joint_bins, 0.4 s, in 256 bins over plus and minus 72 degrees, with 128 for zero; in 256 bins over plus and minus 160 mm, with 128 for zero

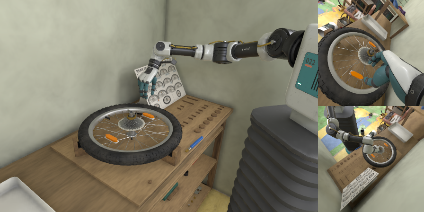R joints 8 71 74 100 -72 -60, 400 -577 1007, 0 0 -100, 76 65 0, 45, tips 15 17 124, 24 77 125, 6 77 126, -10 40 66, -21 39 59. Torso joints 444. Base. Camera 647 453 1477, -25 -86 -45, -96 26 4

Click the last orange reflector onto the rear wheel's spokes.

done
